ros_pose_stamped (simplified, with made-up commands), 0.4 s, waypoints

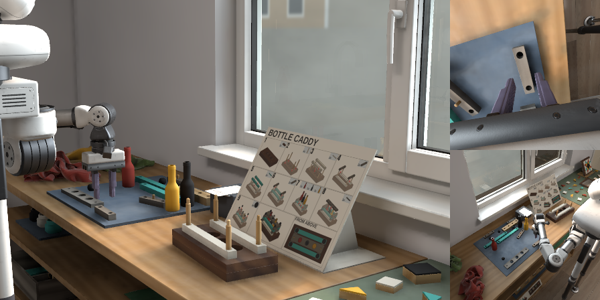R 495 148 76, -1 0 -100, -100 4 1, 35. Base. Camera -248 -1573 538, 55 82 -18, 83 -56 0
pose: {position: {x: 0.4947, y: 0.1482, z: 0.0757}, orientation: {x: 0.692, y: -0.722, z: -0.001, w: 0.004}}
gripper: {position: 0.0348}
base: {forward: 0.0000, left: 0.0000, turn_left: 0.000}

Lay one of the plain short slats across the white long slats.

pose: {position: {x: 0.4957, y: 0.1502, z: 0.0239}, orientation: {x: 0.696, y: -0.718, z: -0.003, w: 0.003}}
base: {forward: 0.0000, left: 0.0003, turn_left: 0.000}
